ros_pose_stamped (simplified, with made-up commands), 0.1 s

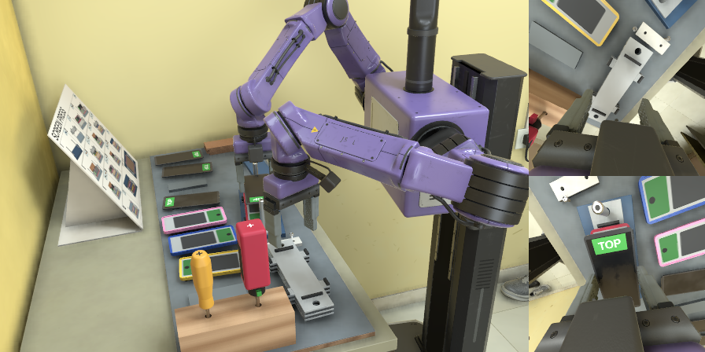R 440 23 94, -1 0 -100, 100 -3 -1, 65. L 398 293 127, 1 0 -100, -86 -51 -1, 78. Base. Camera 514 1118 662, -7 -89 -45, -99 11 -6
right_pose: {position: {x: 0.4404, y: 0.0230, z: 0.0944}, orientation: {x: -0.716, y: -0.698, z: 0.002, w: 0.002}}
right_gripper: {position: 0.0652}
left_pose: {position: {x: 0.3983, y: 0.2930, z: 0.1274}, orientation: {x: -0.868, y: 0.496, z: -0.004, w: 0.001}}
left_gripper: {position: 0.0775}
base: {forward: 0.0000, left: 0.0000, turn_left: 0.000}

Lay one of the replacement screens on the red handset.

right_pose: {position: {x: 0.4404, y: 0.0232, z: 0.0653}, orientation: {x: -0.717, y: -0.698, z: 0.001, w: 0.001}}
right_gripper: {position: 0.0613}
left_pose: {position: {x: 0.3938, y: 0.3236, z: 0.1102}, orientation: {x: -0.785, y: 0.619, z: 0.000, w: -0.001}}
